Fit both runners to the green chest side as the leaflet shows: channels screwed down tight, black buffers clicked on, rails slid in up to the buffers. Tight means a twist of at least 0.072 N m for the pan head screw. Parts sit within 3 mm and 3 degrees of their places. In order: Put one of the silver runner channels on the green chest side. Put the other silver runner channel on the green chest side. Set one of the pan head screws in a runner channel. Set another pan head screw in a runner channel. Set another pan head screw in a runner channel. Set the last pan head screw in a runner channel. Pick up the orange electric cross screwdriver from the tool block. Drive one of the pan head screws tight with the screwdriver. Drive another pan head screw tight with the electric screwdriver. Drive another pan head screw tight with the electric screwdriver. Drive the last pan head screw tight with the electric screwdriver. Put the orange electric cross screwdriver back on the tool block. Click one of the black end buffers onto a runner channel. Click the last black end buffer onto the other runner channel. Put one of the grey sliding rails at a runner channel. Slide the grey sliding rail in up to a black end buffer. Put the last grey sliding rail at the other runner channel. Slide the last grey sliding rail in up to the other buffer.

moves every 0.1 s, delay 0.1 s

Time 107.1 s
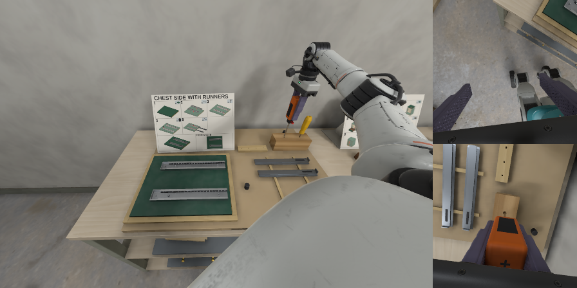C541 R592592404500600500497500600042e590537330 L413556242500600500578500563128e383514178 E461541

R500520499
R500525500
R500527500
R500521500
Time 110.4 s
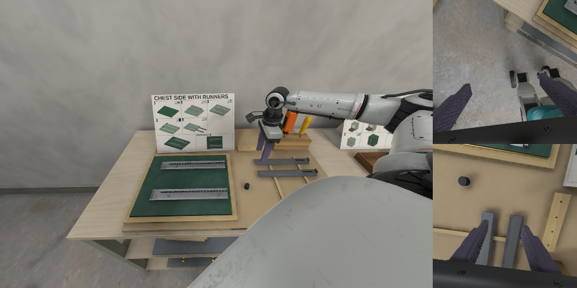C541 R546618357501600501497499600062e608538315 L413556242500600500578500563128e383514178 E461541

R473512458
R473513460
R479518469
R486521479
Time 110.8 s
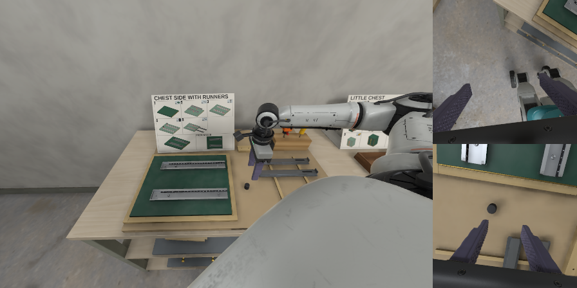C541 R536624341500600501497499600062e605541318 L413556242500600500578500563128e383514178 E461541

R493519489
R498513497
R500507500
R500502500
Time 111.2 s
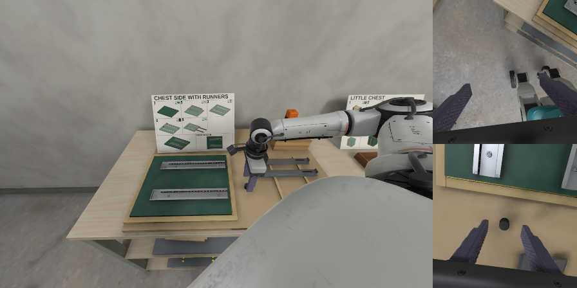C541 R533631337500600500498500600062e603543320 L413556242500600500578500563128e383514178 E461541

hold
hold
R500500500
R500502500
R500504500
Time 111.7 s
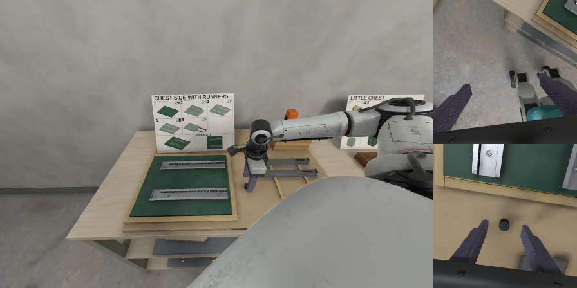C541 R533631337500600500497500600062e603543319 L413556242500600500578500563128e383514178 E461541

R500505500
R501505500
R501504500
R500504501
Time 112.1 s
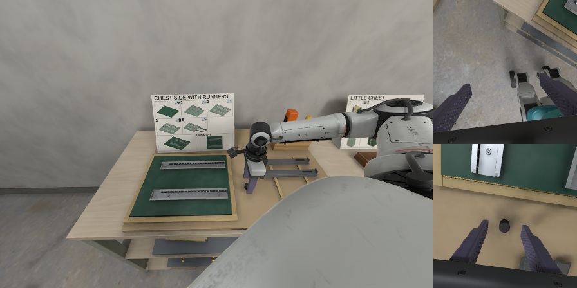C541 R534633337500600500497500600062e603544320 L413556242500600500578500563128e383514178 E461541

R500505500
R500505500
hold
hold
